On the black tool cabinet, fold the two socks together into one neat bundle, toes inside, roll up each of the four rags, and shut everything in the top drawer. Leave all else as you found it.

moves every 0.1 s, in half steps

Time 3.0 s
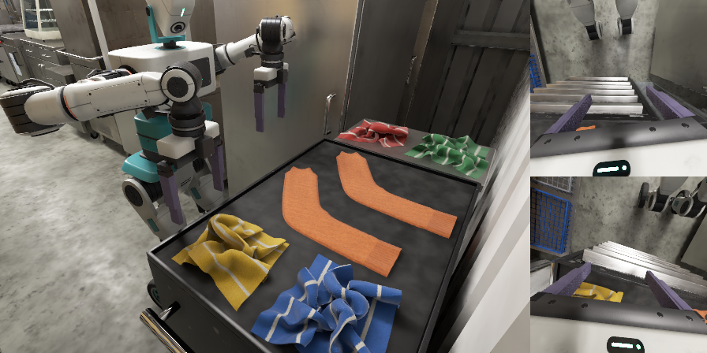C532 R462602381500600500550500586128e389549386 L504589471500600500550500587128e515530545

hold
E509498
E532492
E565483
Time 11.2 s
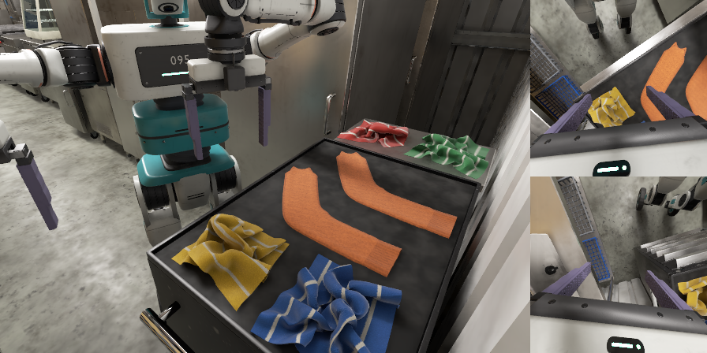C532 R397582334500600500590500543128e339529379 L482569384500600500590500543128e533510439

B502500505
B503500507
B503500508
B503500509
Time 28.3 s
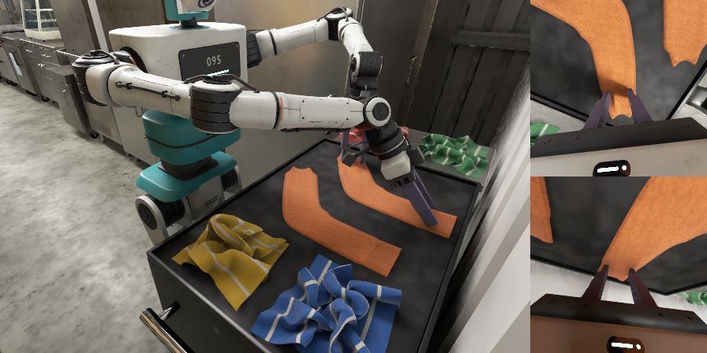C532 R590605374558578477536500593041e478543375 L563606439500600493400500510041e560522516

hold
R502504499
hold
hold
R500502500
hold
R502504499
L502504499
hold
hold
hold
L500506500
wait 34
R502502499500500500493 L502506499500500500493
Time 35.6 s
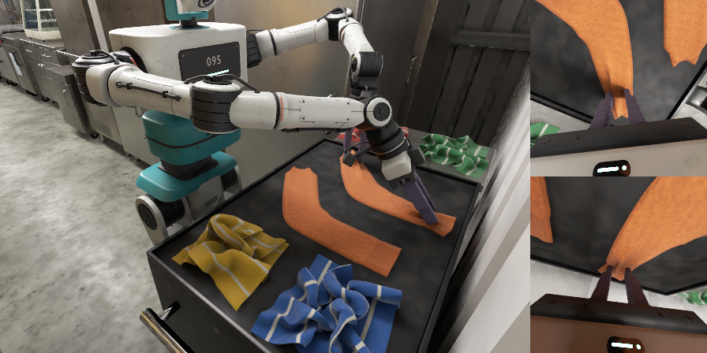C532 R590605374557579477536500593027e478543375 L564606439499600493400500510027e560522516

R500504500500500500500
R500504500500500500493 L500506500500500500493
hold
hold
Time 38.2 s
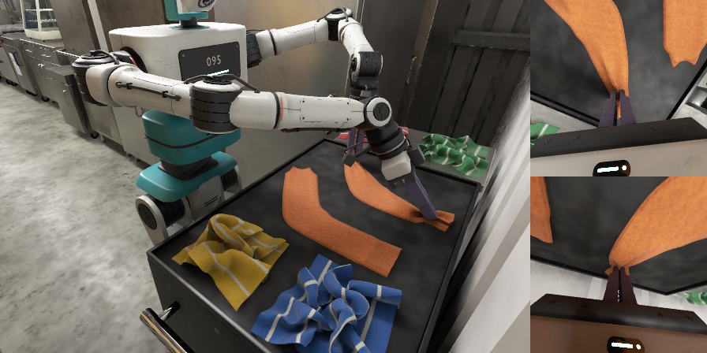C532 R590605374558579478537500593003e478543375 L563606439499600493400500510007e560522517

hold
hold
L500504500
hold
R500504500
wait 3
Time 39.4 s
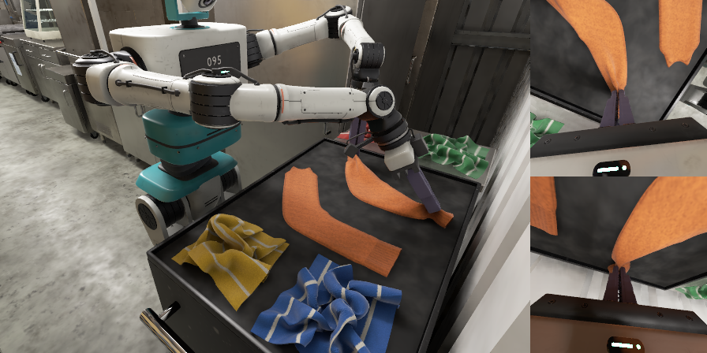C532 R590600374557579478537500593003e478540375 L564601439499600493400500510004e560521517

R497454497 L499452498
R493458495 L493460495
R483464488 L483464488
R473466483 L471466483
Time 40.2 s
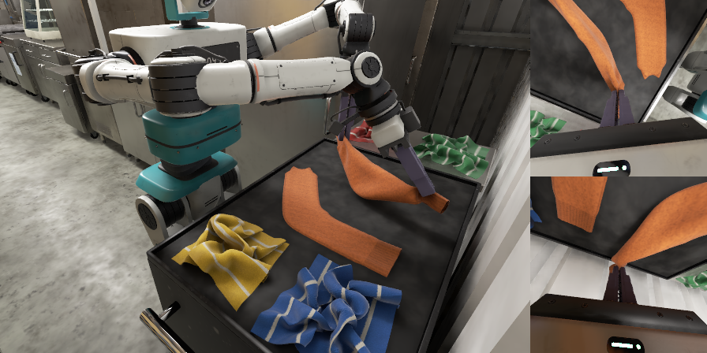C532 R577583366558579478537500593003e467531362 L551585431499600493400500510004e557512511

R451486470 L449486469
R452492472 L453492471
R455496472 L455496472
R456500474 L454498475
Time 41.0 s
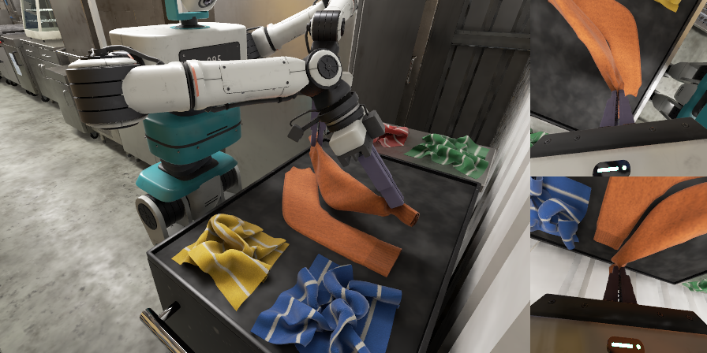C532 R558581355558579478537500593003e448529347 L532583419499600493400500510004e554507496

R453500474 L453498474
R456500474 L453500474
R462500479 L461500477
R472500484 L472500484
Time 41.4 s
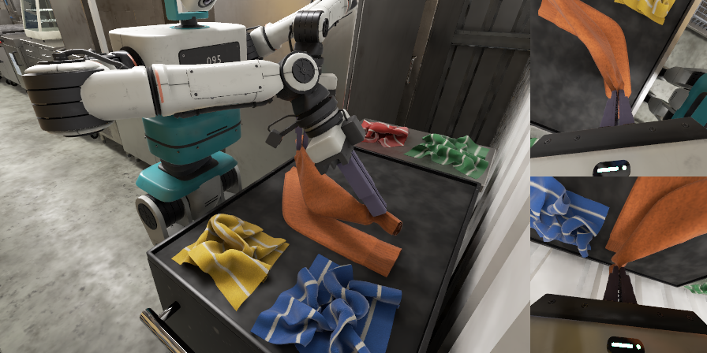C532 R548581349558579478537500593003e438529342 L521583413499600493400500510004e551505487

R485500491498500501500 L487500493
L496500498
hold
hold
hold
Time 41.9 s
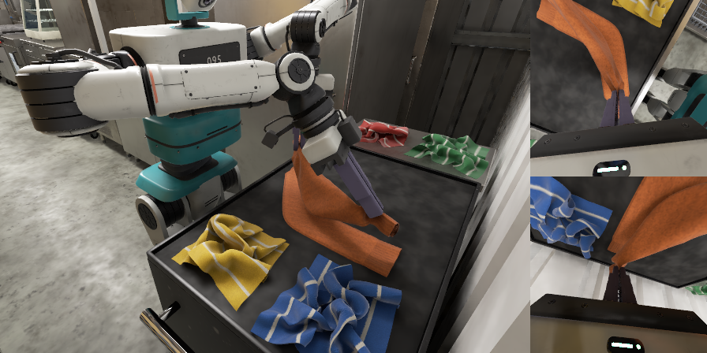C532 R547581348557579477537500593003e436529341 L520583413499600493400500510004e550504486

hold
hold
hold
hold
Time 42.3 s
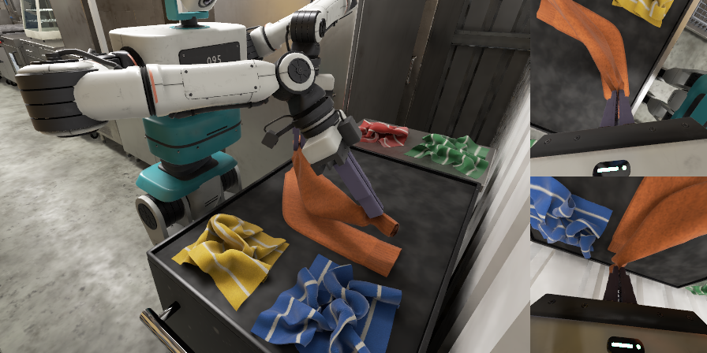C532 R547581348557579477537500593003e436529341 L520583413499600493400500510004e550504486

hold
R486500496 L488500494
R472500491 L474500490
R463500486 L462500487
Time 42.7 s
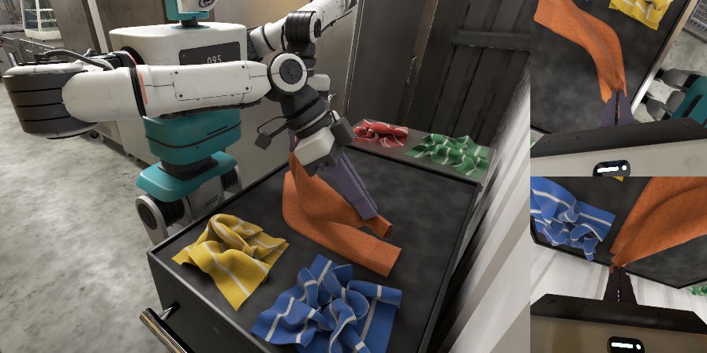C532 R543581347557579477537500593003e433529340 L516583411499600493400500510004e549504484

R460500486 L459502487
R466500489 L466502489
R472502491 L472502491
R481504495 L479502494
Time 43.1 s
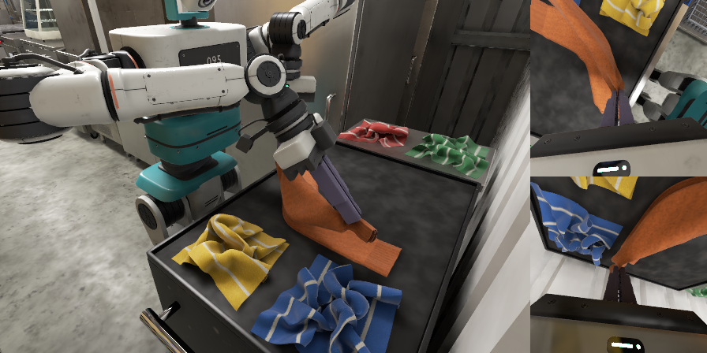C532 R536581345557579477537500593003e426530338 L510584409500600493400500510004e546503479

R488504494 L486504496
R496510498 L496510498
R503518500 L504516502
R511522504 L511522504
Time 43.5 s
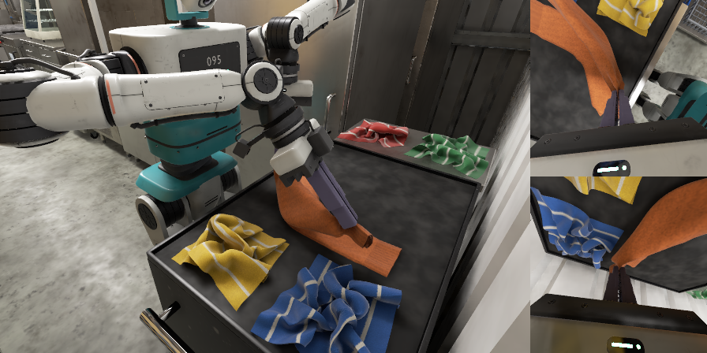C532 R535584344557579477537500593003e425531338 L509586409499600493400500510004e546504477

R518522506 L518522506
R522522508 L522520508e508506509
R523520510 L523520510e507504512
R522518508 L523520510
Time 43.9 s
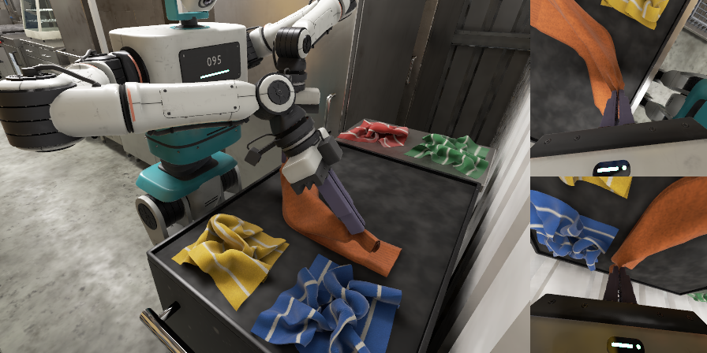C532 R540589346557579477537500593003e429533339 L513591411499600493400500510004e548505480

R521520506 L521520506
R519522505 L519522505
R518524506 L519524508
R518524506 L519524508
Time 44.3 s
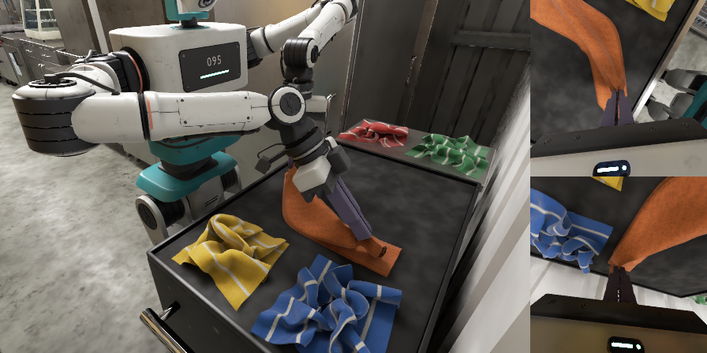C532 R544594347557579477537500593003e434535340 L518596412499600493400500510004e551508482

R518524506 L518524506
R517524505 L517524505
R515524506 L515524506
R515526506 L513526507
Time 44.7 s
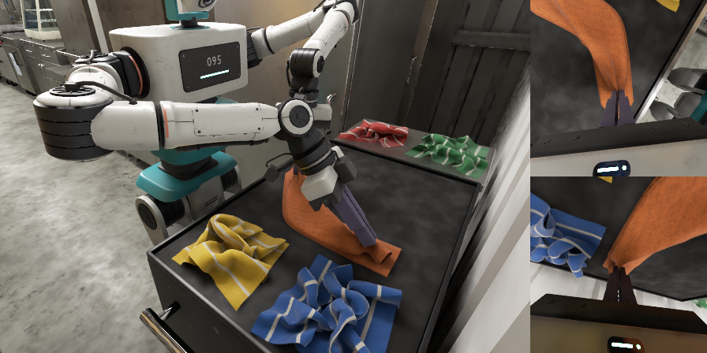C532 R548599349557579477537500593003e438538341 L521601414499600493400500510004e553511483

R514526504 L514526504
R511522504 L513522503
R507516502 L508516504
R504508502 L504508502
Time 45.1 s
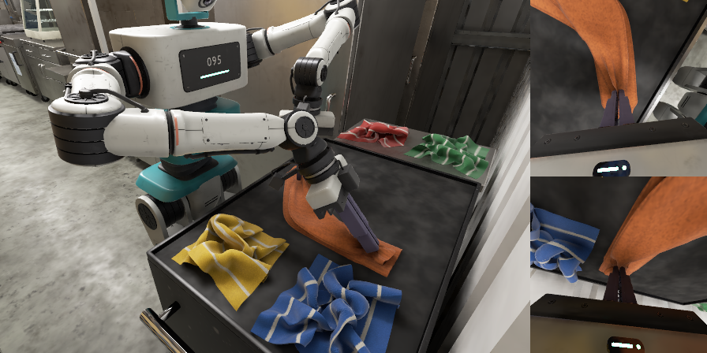C532 R550603349557579477537500593003e440540342 L523606414499600493400500510004e554514484

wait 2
R500502500500500500510 L500500500500500500510
R500502500500500500504 L501500502500500500503
R502502499500500500511 L501502502500500500510
hold
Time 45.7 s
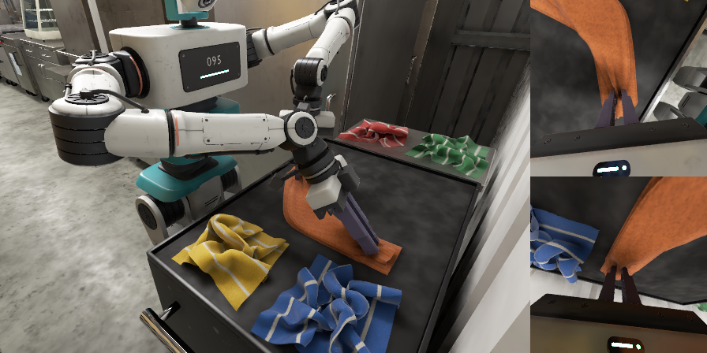C532 R550604349557579477537500593005e441540342 L524606414499600493400500510013e554514484

R501502502500500500518 L502502499500500500511
hold
hold
hold
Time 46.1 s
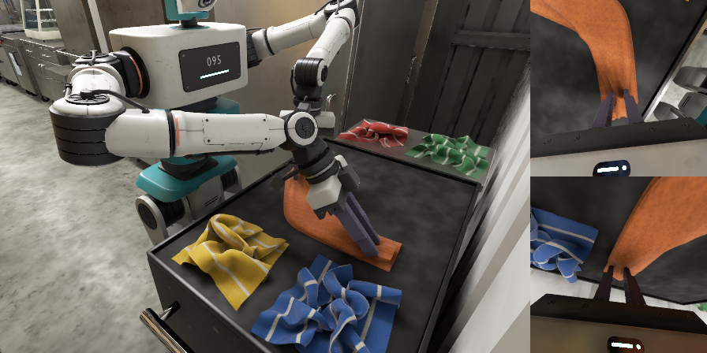C532 R550604350557579477537500593023e441540342 L524606414499600493400500510024e554514484

R502502499 L500502500
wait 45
R500502500500500500509 L500502500500500500508
hold
hold
hold
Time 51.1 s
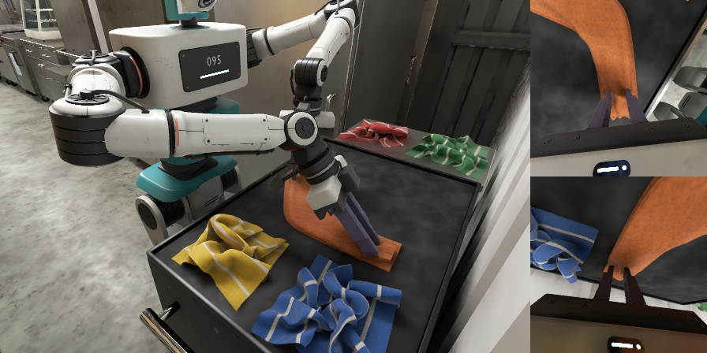C532 R550604350557579477537500593032e441540342 L524606414499600493400500510031e554514484

hold
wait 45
R500502500500500500508 L500502500500500500508
hold
hold
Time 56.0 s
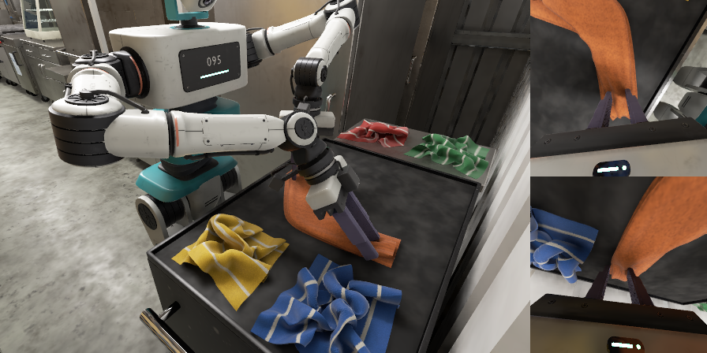C532 R550604350558578477537500593040e441540342 L524606414499600493400500510031e554514484

hold
hold
hold
R503502500501500502508 L502502499500500500508
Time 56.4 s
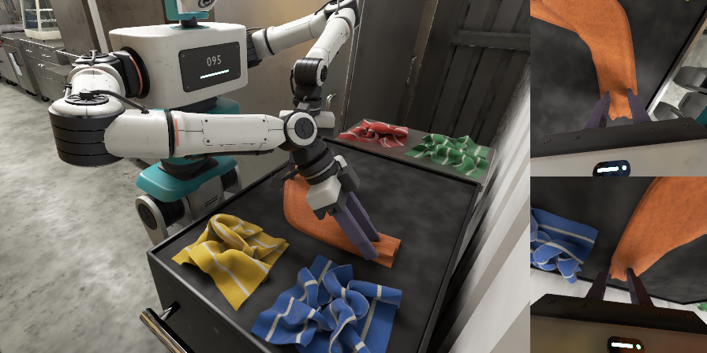C532 R550604350558578477537500593040e441540342 L524606414499600493400500510039e554514484

R503500500
R502500499500500500504 L500500500500500500505
hold
R500500500
hold
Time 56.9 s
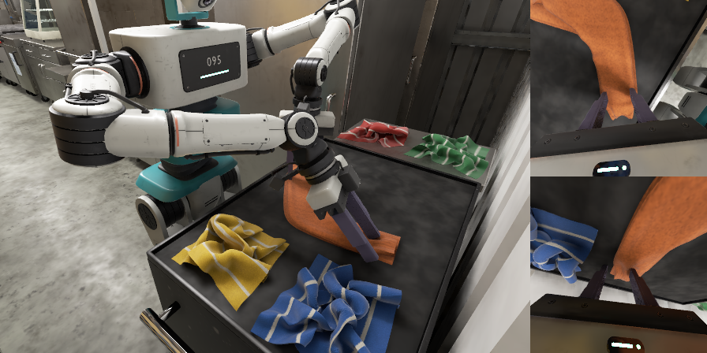C532 R550604350557579478537500593052e441540342 L524606414499600493400500510052e554514484

hold
R498476501 L502480499
R497452505 L502462499
R494448505500500503500 L501462502502508499500
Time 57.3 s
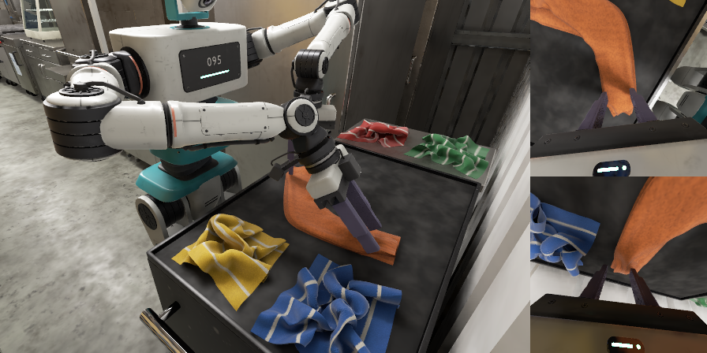C532 R550597350557579478537500593052e440538342 L524600414499600493401500510052e554512485

R491456505501502504500 L500472503502518499500
R490464500501504504500 L501482504500526497500
R490470498502504506500 L502488509500530497500
R488474494502504506500 L502490512502530496500
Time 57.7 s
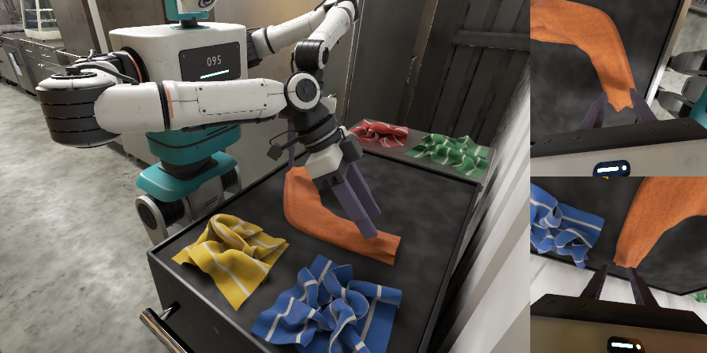C532 R548589350554581477539500592052e440533342 L524597416500600493405502530052e554511487

R485476491502504506500 L501492514502530496503e500492510
R483480488504504505500 L503492516500530497500
R483482488504504505500 L501494517500530497500
R482484487502504506500 L502494519502530496500
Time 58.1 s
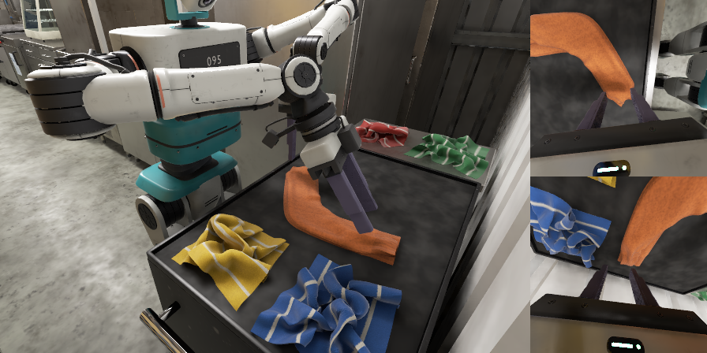C532 R544585348550584477542500591052e438530342 L524595420501600494414504552055e554510490

R482486484502504506500 L504496517502530496500
R481488482502504506500 L503496516502532499500
R479488484502504506500 L501498517502530499500
R479488484502504506500 L501498517502530496500
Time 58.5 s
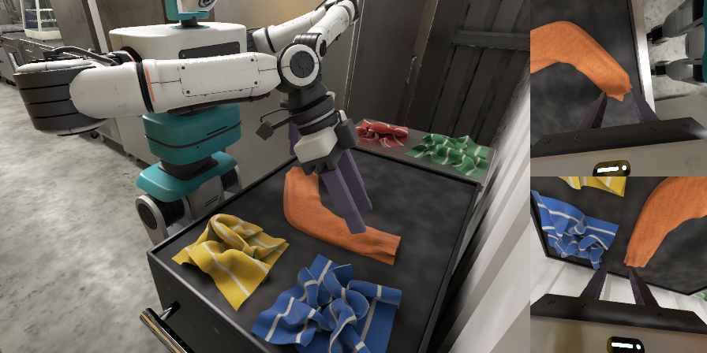C532 R540582345546586477544500590052e436529341 L525594423502600494427505568055e555511493

R479488484501504504500 L502498512502530496500
R479490486502504506500e489488499 L501498507500530497500
R480490488502504506500e493486501 L501500507500530497500
R479490486502504506500 L501502504500530497500
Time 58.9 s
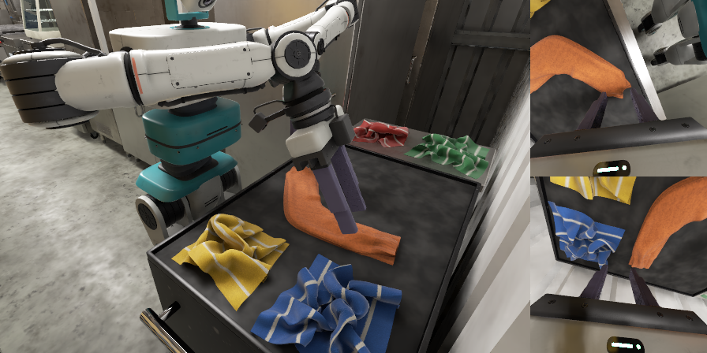C532 R535579341541588477547501588052e434526341 L525594425503600494448507585055e556512495

R479490486502504506500 L500502500499530498500e502502506
R479490486504504505500 L500502500497530500500
R476490489505504506500 L500504500497530500500
R477490490505506506500 L500508500497530500500
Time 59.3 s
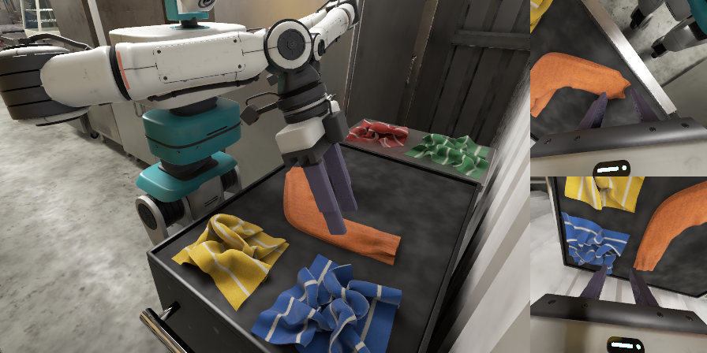C532 R530577338537591479550500587052e431525340 L525595425502600491469509595055e557513497

R476492489502506506500 L500508500497530500500
R476492489502504506500 L500508500497530500500
R474492487502504506500 L500510500496530498500
R474492487504504505500 L500512500496532498500
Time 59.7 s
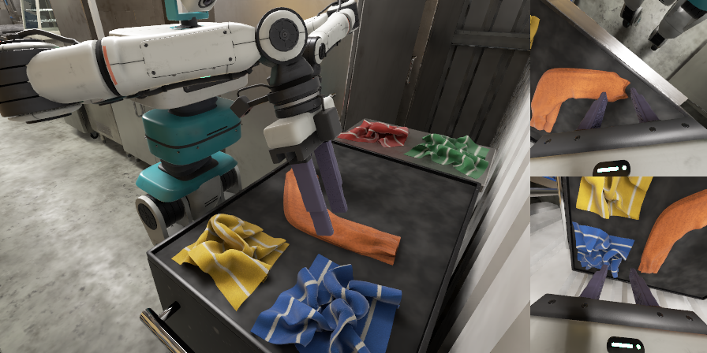C532 R524575336532592479553501585052e429524340 L525597425501599488492512599055e558516499

R474494490505504506500 L500512500497530500500
R477496490502504506500 L500510500497524500500
R484498493501502504500 L500508500497518500500e501502504
R490500498
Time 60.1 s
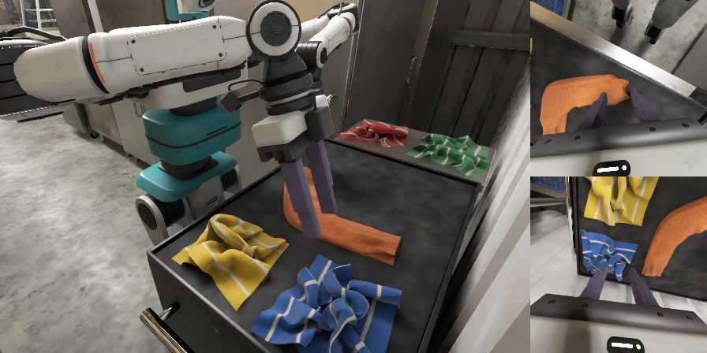C532 R520575334529594481555501584052e427523340 L525599425499599486509514599055e559519500

R497500500 L500500500500502500500
hold
hold
hold
L500512500
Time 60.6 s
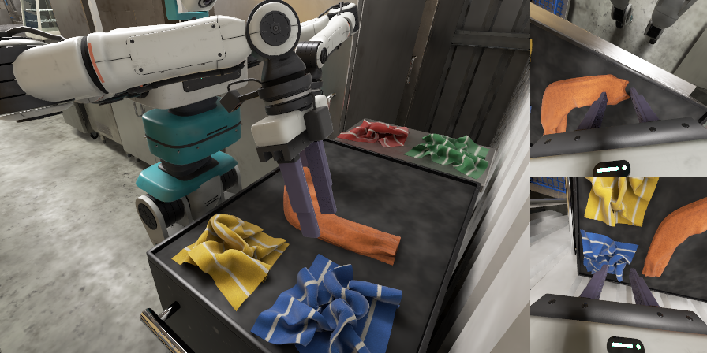C532 R520575334528594481555501584052e427523340 L525599425499599486509514599055e559518501

L500524500
L500528500
L500526500
L500516500
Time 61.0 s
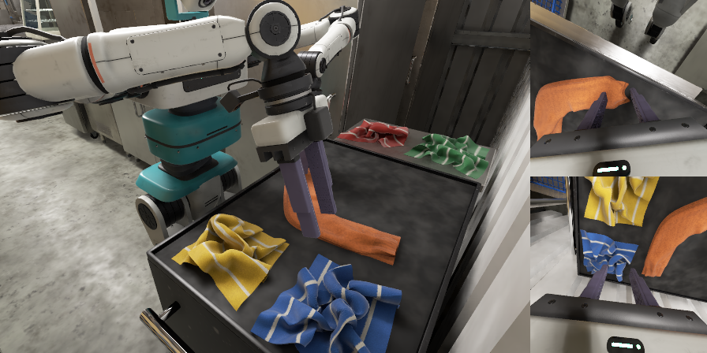C532 R520575334528594481555501584052e427523340 L525605425499599487509514599055e560521499

hold
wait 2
L500502500
L500504500
L500506500
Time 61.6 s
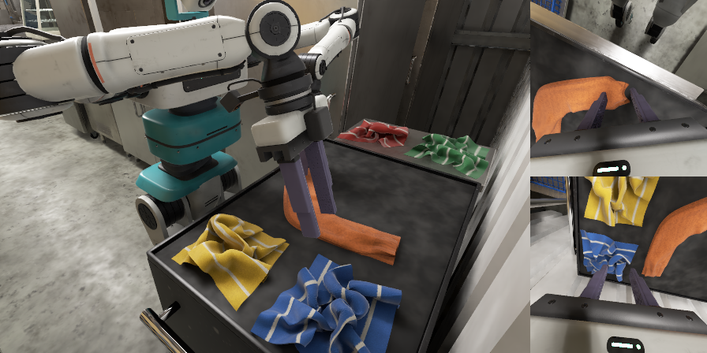C532 R520575334528594481555501584052e427523340 L525605425499599486509514599055e560522499

L500506500
L500506500
L500510500
L500500500
hold
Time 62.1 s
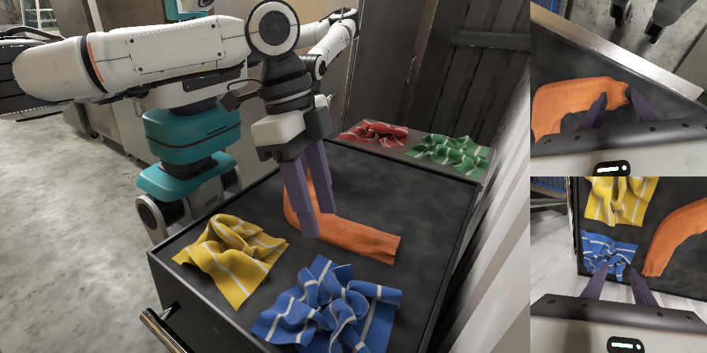C532 R520575334529594481555501584052e427523340 L525606425499599487509513599055e560522499

hold
hold
hold
hold
L498502501503500500500
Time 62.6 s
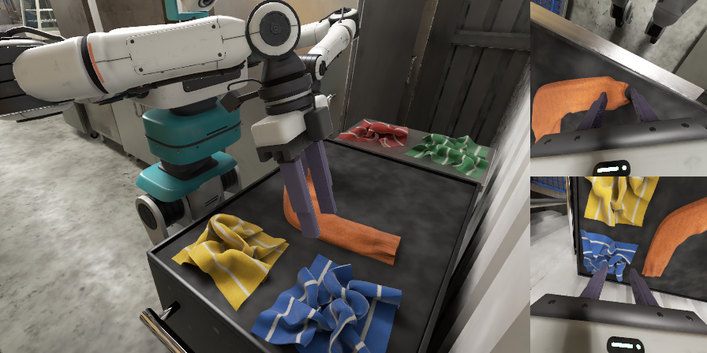C532 R520575334528594481555501584052e427523340 L525606425499599486509514599055e560522499

L498504501507500499500
L498504501510502500500
L498504501509502498500
L500502500504500499500
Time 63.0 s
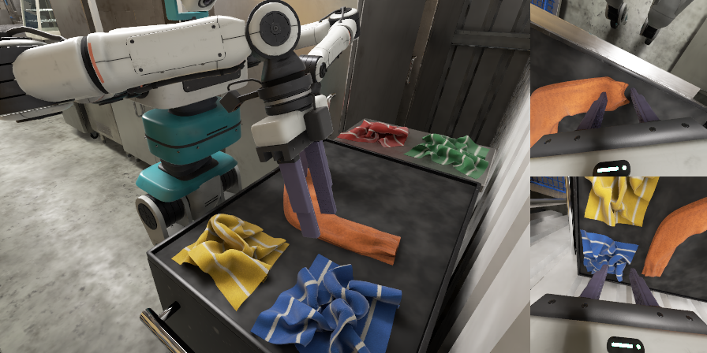C532 R520575334528594481555501584052e427523340 L525606425499600492510508599055e559521495

L500502500
hold
L500502500500500500495
hold
